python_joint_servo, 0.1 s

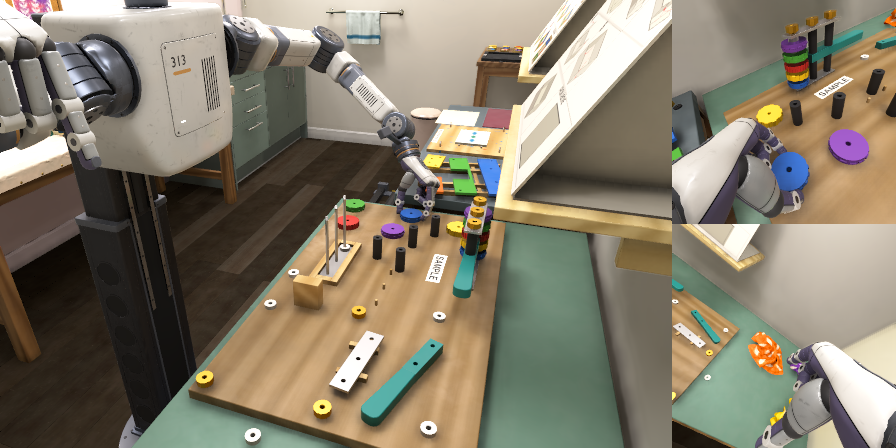R joints -52 77 105 118 97 -104 16, 320 -481 440, 0 0 -100, 100 0 0, 72, tips 15 -12 123, 16 105 124, 6 43 75, -10 40 68, -22 39 61. L joints 55 78 -88 102 108 -21 -6, 473 323 33, -11 -41 -91, -96 26 0, 33, tips 15 -12 124, 15 -75 125, 6 -45 63, -10 -43 56, -22 -41 51. Torso joints 738. Base. Camera 687 -747 567, -32 83 -46, 93 36 -1
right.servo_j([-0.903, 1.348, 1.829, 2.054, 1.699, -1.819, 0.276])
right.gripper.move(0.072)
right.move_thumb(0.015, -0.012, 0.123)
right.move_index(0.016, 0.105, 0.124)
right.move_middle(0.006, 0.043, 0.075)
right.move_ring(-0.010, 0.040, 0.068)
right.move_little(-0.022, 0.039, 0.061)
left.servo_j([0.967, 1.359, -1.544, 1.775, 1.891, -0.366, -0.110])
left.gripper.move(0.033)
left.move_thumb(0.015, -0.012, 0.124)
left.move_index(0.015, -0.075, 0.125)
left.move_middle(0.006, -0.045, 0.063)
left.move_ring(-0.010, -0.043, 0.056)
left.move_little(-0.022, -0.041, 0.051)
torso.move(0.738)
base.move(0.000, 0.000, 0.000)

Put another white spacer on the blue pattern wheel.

right.servo_j([-0.902, 1.367, 1.824, 2.041, 1.719, -1.813, 0.284])
right.gripper.move(0.057)
right.move_thumb(0.015, -0.001, 0.124)
right.move_index(0.015, 0.094, 0.125)
right.move_ring(-0.010, 0.041, 0.066)
right.move_little(-0.021, 0.039, 0.060)
left.servo_j([0.972, 1.363, -1.542, 1.781, 1.886, -0.372, -0.101])
left.gripper.move(0.018)
left.move_thumb(0.016, -0.028, 0.122)
left.move_index(0.017, -0.059, 0.122)
left.move_middle(0.006, -0.044, 0.063)
left.move_little(-0.021, -0.041, 0.051)
